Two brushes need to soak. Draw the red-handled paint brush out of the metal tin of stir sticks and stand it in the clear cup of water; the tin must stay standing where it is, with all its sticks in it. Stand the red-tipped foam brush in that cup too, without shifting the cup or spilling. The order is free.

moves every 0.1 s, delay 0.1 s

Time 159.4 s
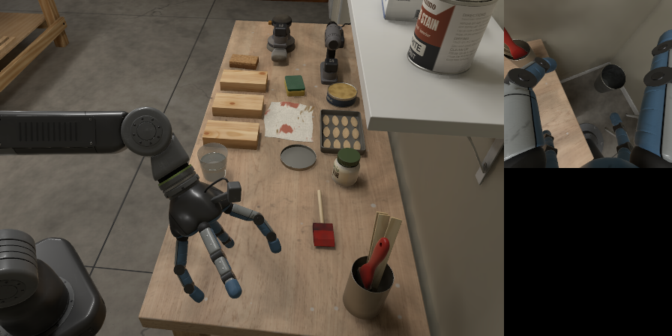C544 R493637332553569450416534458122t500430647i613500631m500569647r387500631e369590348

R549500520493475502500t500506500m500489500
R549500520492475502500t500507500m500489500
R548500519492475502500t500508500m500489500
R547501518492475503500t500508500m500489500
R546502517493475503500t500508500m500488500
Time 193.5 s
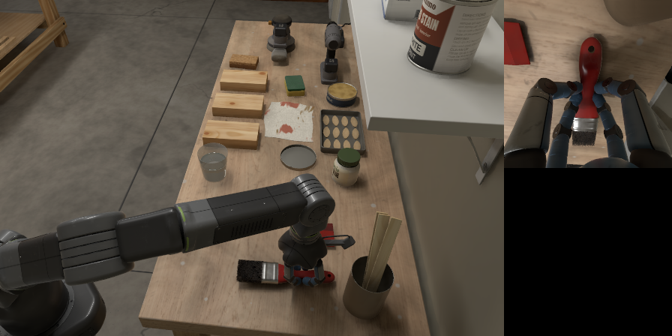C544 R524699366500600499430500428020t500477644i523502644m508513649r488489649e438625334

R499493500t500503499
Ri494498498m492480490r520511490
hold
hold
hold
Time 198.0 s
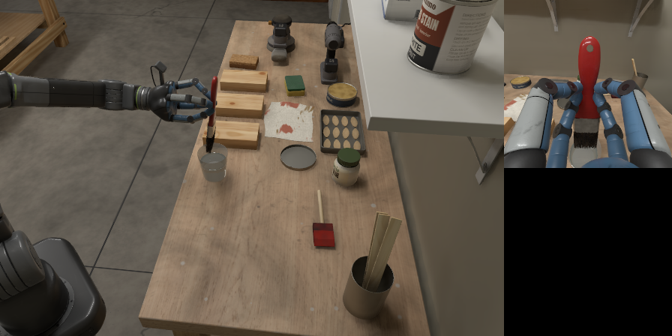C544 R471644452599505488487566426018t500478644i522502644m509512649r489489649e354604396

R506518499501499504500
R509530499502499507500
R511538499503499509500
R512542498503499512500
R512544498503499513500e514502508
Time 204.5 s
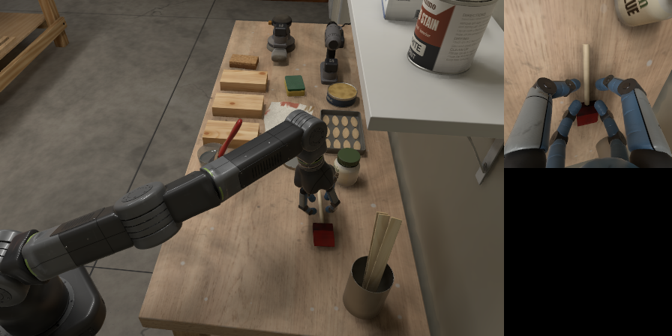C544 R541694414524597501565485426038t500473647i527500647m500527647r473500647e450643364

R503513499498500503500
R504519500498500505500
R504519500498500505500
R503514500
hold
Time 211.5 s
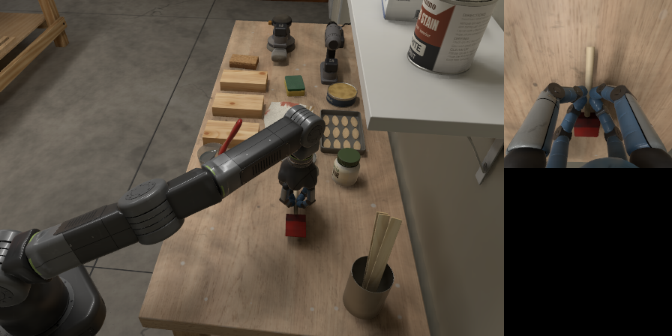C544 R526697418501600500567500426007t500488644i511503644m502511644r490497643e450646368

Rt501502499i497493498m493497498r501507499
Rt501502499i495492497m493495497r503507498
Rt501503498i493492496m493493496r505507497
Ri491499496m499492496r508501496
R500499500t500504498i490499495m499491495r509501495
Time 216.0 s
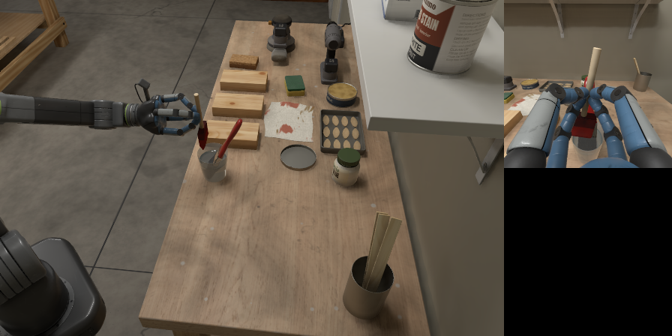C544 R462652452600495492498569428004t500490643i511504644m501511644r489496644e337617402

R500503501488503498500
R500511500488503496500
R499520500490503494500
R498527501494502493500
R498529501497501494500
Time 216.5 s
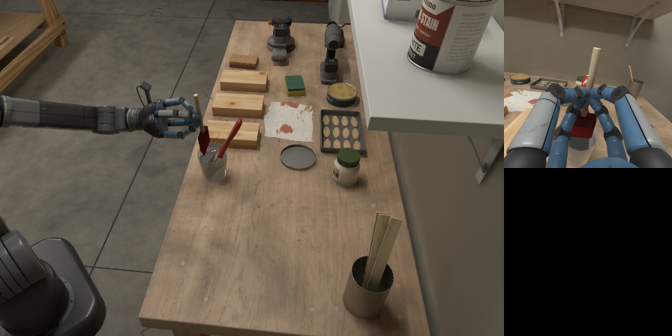C544 R462655452599489489498559419004t500490643i511504644m501511644r489496644e337621406

R498530500498500495500
R498529500499500496500
R499525500499500496500
R499521500
R499513500
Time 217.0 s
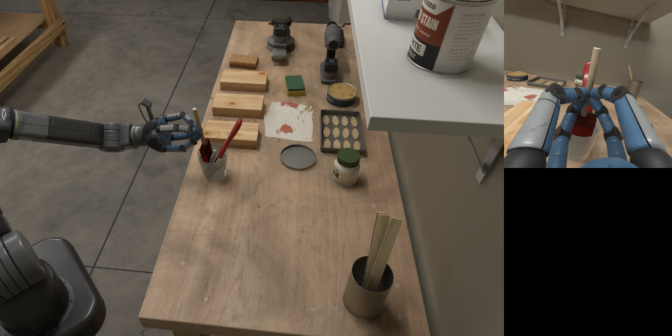C544 R461665453598482489501557418004t500490643i511504644m501511644r489496644e334632413

hold
hold
hold
hold
Rt500512492i478497485m499479485r521503485
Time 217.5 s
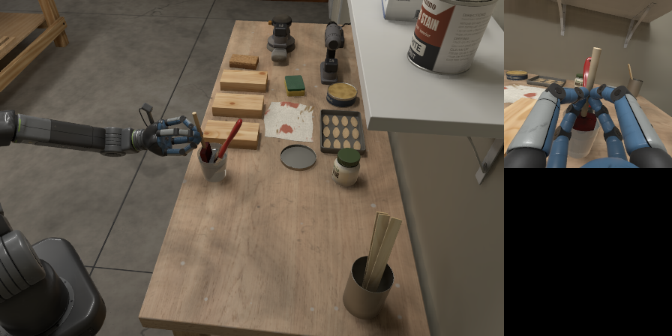C544 R461668453598481489502556417004t500490643i511504644m501511644r489496644e334635415

Rt500500498i493497494m499493494r507503494
Rt500486502i511497501m499511501r488503501
Rt500481504i518497503m499518503r482503503
Rt500480504i520496504r480504504
Rt500490502i513498503r487503503
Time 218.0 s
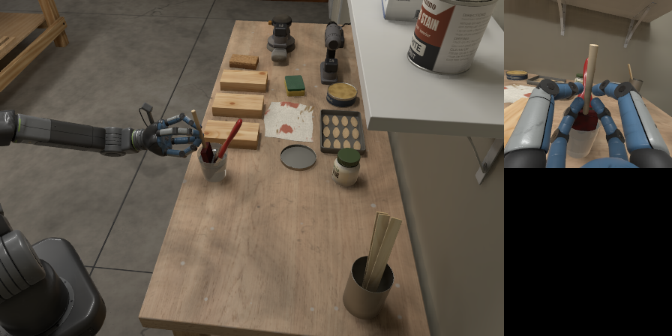C544 R461668453598481489502556417029t500476646i521502645m500521645r479498645e334635415

Rt500497501i505499501r495502501
Rt500501500
Rr501500500e506495500
Re512487499
Re519479498
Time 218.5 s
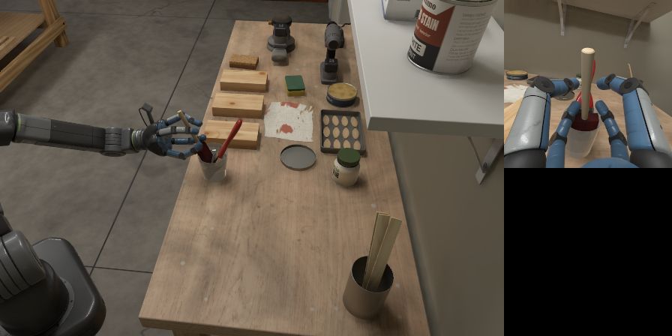C544 R461668453598481489502556417042t500471647i530500647m500528646r471500647e334634415

Re524476497
Re526475497
R500497500e522478495
R499490500e513481492
R498477500500500502500
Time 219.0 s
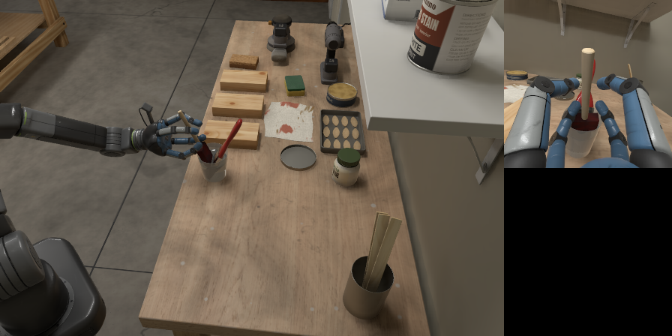C544 R461668453598481489502556417042t500471647i530500647m500528646r471500647e341627414

R496460501501500504500
R495445501501500505500
R495436501501500506500
R494432500501500507500e515455452
R492431500501500508500e520456449
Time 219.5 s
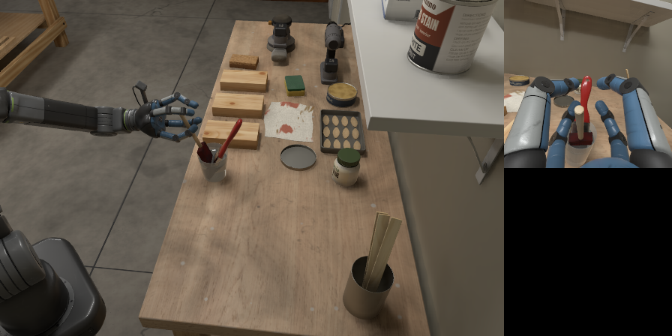C544 R459651453599487489499557418042t500471647i530500647m500528646r471500647e344614403

R488433501501500509500e531457446
R483439501501500510500e534463447
R480450501501500511500e532471455
R482463501501500510500e523481467
R486476501e514490480
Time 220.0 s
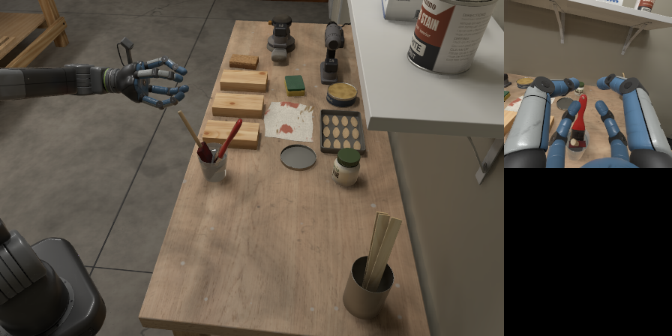C544 R453628453599501489491558419042t500471647i530500647m500528646r471500647e355598383

R492487501500500504500
hold
hold
R500500500
hold
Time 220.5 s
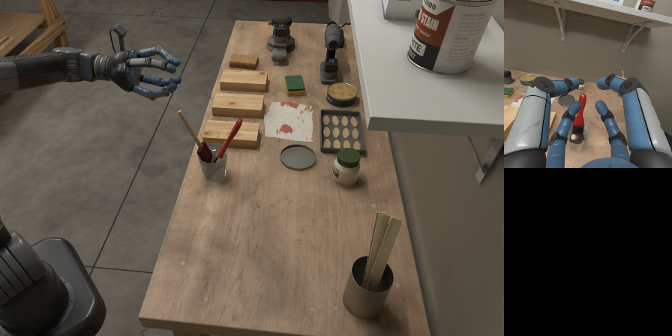C544 R451623454599506489488557419042t500471647i530500647m500528646r471500647e359595377

hold
hold
hold
hold
hold
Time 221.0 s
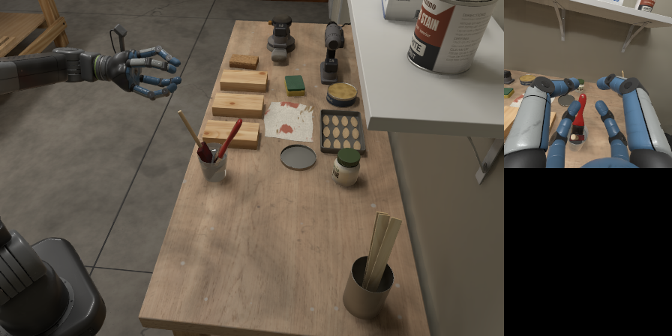C544 R451623454599505489488557419042t500471647i530500647m500528646r471500647e359595377

hold
hold
hold
hold
hold
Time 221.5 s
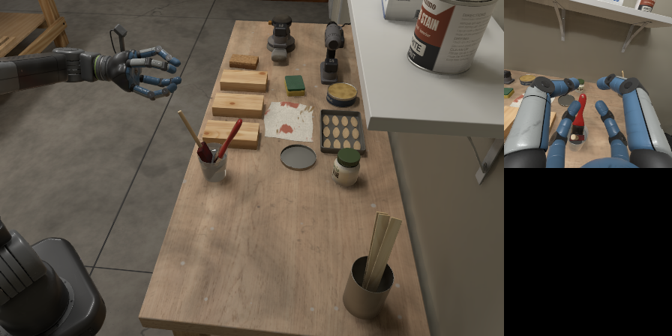C544 R451623454599505489488557419042t500471647i530500647m500528646r471500647e359595377

hold
hold
hold
hold
hold
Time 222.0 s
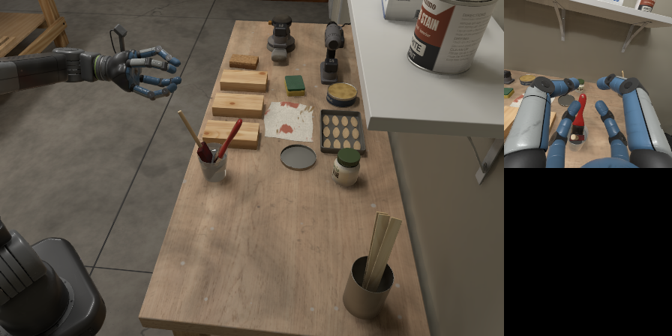C544 R451623454599505489488557419042t500471647i530500647m500528646r471500647e359595377

done
